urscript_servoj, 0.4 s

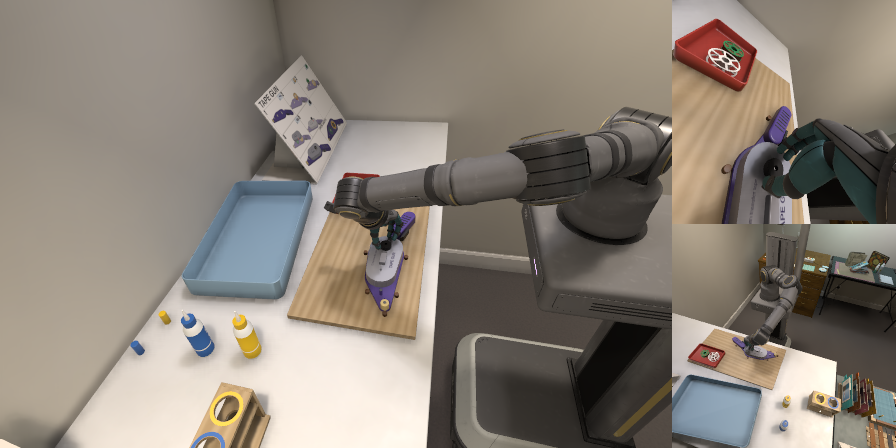R joints -53 73 -60 82 30 76 114, 474 31 67, 0 1 -100, -50 -87 -1, 33, tips 13 16 105, 17 63 106, 3 62 105. Torso joints 576. Base. Camera 372 649 662, 25 -72 -65, -96 -25 -9
servoj([-0.9322, 1.2711, -1.0450, 1.4321, 0.5235, 1.3305, 1.9932])
rq_move(149)
set_thumb([0.013, 0.016, 0.105])
set_index([0.017, 0.063, 0.106])
set_middle([0.003, 0.062, 0.105])
set_torso([0.576])
set_base([0.000, 0.000, 0.0000])

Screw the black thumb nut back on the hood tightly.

servoj([-1.1712, 0.9943, -0.9864, 1.9771, 0.3056, 0.4577, 1.2676])
rq_move(150)
set_thumb([0.013, 0.017, 0.105])
set_base([0.000, 0.000, 0.0001])
